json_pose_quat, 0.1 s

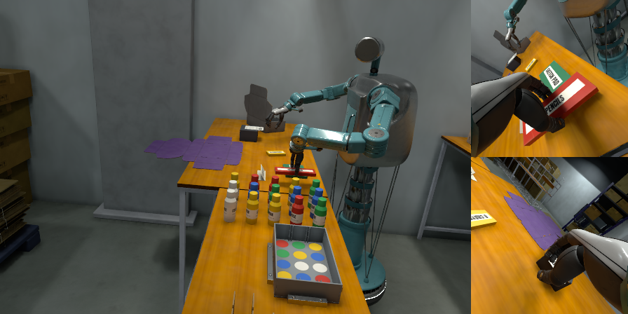R 498 -295 108, 24 10 -96, 89 37 26, 30, tips 15 24 124, 21 69 125, 4 69 125. L 404 326 74, 0 0 -100, -5 100 0, 51, tips 15 -13 124, 21 -79 126, 4 -80 125. Base. Camera 585 1820 658, 6 -94 -34, -99 -8 6
{"right": {"position": [0.498, -0.295, 0.108], "rotation": [0.072, 0.550, 0.825, 0.111], "gripper": 0.030, "thumb": [0.015, 0.024, 0.124], "index": [0.021, 0.069, 0.125], "middle": [0.004, 0.069, 0.125]}, "left": {"position": [0.404, 0.326, 0.074], "rotation": [0.000, -0.025, 1.000, -0.002], "gripper": 0.051, "thumb": [0.015, -0.013, 0.124], "index": [0.021, -0.079, 0.126], "middle": [0.004, -0.080, 0.125]}, "base": [0.000, 0.000, 0.000]}

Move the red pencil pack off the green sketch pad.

{"left": {"position": [0.405, 0.326, 0.074], "rotation": [0.000, -0.025, 1.000, 0.000], "gripper": 0.037, "thumb": [0.015, -0.024, 0.124], "index": [0.021, -0.073, 0.125], "middle": [0.004, -0.077, 0.124]}}
